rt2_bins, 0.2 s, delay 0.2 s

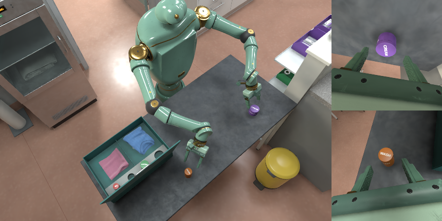R 652 -356 99, 26 -62 -74, -93 -37 -1, 68. L 611 197 93, 38 0 -92, 0 100 0, 81. Base. Camera 948 -657 1398, -43 27 -86, 63 78 -8

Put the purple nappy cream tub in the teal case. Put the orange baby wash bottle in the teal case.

0 132 119 119 128 128 128 105 134 128 118 128 128 128 73 128 128 128
